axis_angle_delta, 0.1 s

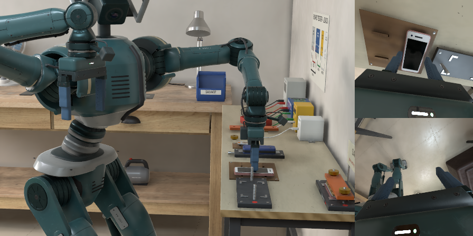R 262 -392 1096, 0 0 -100, 0 -100 0, 110. L 430 217 842, 1 1 -100, 43 -90 -1, 59. Base. Camera 1087 -1417 1362, -48 85 -21, 87 50 1

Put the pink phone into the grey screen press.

right position: 0.0 0.0 0.0
left position: 0.0 0.0 0.0; gripper: 7.1
base: 0.0 0.0 0.0
